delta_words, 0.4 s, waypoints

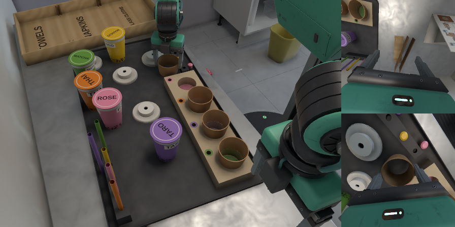R -13 706 853, 0 100 0, 97 0 -23, 81. L 161 419 187, 0 100 1, 35 0 -94, 99. Camera 1516, 0 76 65, 100 1 0

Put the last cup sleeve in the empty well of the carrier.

R right 31 up 46 near 43 cw 8 close 1 L right 0
